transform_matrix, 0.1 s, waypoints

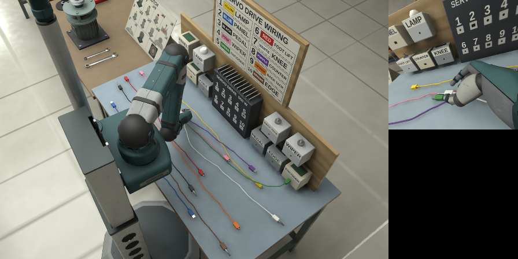R 374 299 847, 13 84 -53, 98 -20 -7, 14, tips 15 26 124, 15 68 125, 6 43 74. Base. Camera -117 -667 2158, 30 51 -80, 86 -51 0
matrix: 0.165 0.978 0.129 0.374 0.506 -0.195 0.840 0.299 0.847 -0.073 -0.527 0.847; gripper: 0.014; thumb: 0.015 0.026 0.124; index: 0.015 0.068 0.125; middle: 0.006 0.043 0.074
base: 0.000 0.000 0.000

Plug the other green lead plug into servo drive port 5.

matrix: 0.165 0.978 0.129 0.360 0.506 -0.196 0.840 0.309 0.847 -0.073 -0.527 0.839; gripper: 0.015; thumb: 0.014 0.026 0.124
